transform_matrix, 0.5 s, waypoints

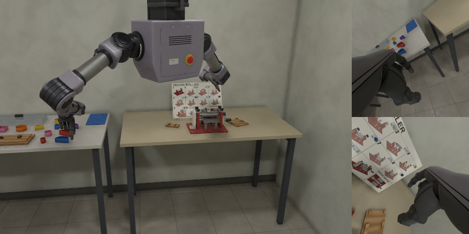R 425 -784 276, -25 -42 -87, 79 -61 7, 47, tips 15 4 124, 24 88 126, 5 43 74, -11 40 66, -27 37 59. L 318 385 232, 0 0 -100, -94 34 0, 32, tips 15 -14 124, 23 -79 126, 5 -44 74, -11 -40 66, -27 -37 59. Base. Camera -1089 801 822, 74 -58 -34, -61 -79 0
right matrix: 0.564 0.786 -0.252 0.425 0.666 -0.614 -0.424 -0.784 -0.488 0.071 -0.870 0.276; gripper: 0.047; thumb: 0.015 0.004 0.124; index: 0.024 0.088 0.126; middle: 0.005 0.043 0.074; ring: -0.011 0.040 0.066; little: -0.027 0.037 0.059
left matrix: -0.341 -0.940 0.002 0.318 -0.940 0.341 0.004 0.385 -0.004 -0.001 -1.000 0.232; gripper: 0.032; thumb: 0.015 -0.014 0.124; index: 0.023 -0.079 0.126; middle: 0.005 -0.044 0.074; ring: -0.011 -0.040 0.066; little: -0.027 -0.037 0.059
base: 0.000 0.000 0.000

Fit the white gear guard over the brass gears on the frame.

done
